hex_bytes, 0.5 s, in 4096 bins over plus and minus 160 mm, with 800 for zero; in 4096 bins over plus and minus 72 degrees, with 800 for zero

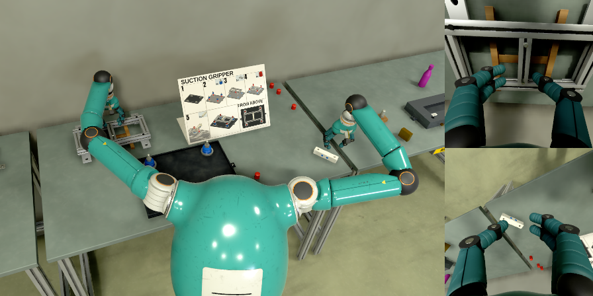R 511 1041 1058, -1 99 14, -100 -1 0, 35, tips 0 -27 146, 12 25 146, -12 26 147. L -424 1154 1252, 0 100 1, -93 1 -37, 44, tips 0 31 145, 12 -30 146, -12 -30 146. Base. Camera 1242, 4 72 70, 100 -6 0

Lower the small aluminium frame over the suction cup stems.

800800800800800800B8980080080080080080080080080085987D98B7F67F57F2B638007C280080083B8048008397FF800800800
